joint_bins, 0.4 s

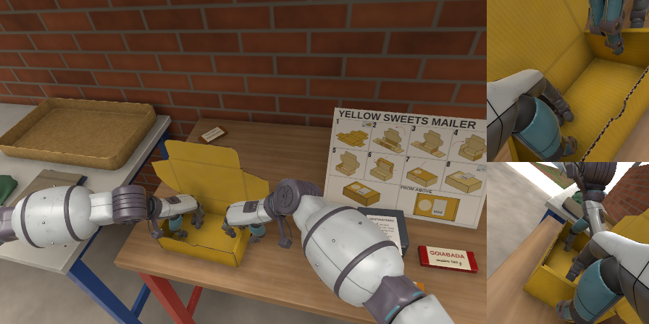R joints 82 50 -72 96 108 -53 -60, 685 -124 69, 5 18 -98, 3 98 18, 20, tips 21 30 153, 23 86 155, 8 55 96. L joints 84 42 -80 108 39 -59 46, 705 57 23, 0 1 -100, -90 44 0, 26, tips 19 -34 153, 30 -80 154, 6 -83 155. Torso joints 471. Base. Camera 239 -357 835, 66 28 -69, 28 -95 -12

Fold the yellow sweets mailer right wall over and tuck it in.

140 140 129 146 122 135 160 43 128 128 128 128 128 128 128 128 126 131 129 130 132 131 124 128 60 128 128 128 128 128 128 128 128 128 128 128 128 128
